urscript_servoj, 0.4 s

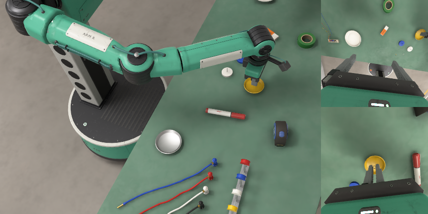R joints 79 4 -84 45 -102 86 -139, 763 -34 39, 0 -1 -100, 0 -100 1, 9. L joints 82 39 -59 88 82 -116 46, 644 260 263, 0 0 -100, 0 -100 0, 110. Torso joints 640. Camera 948 -780 1149, -34 40 -85, 88 44 -15
servoj([1.3860, 0.0720, -1.4644, 0.7842, -1.7764, 1.5034, -2.4283]) # right
rq_move(235) # right
servoj([1.4367, 0.6737, -1.0325, 1.5394, 1.4375, -2.0171, 0.8081]) # left
rq_move(0) # left
set_torso([0.640])

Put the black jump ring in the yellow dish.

servoj([1.3597, 0.0744, -1.4710, 0.7832, -1.7826, 1.4737, -2.4298]) # right
rq_move(240) # right
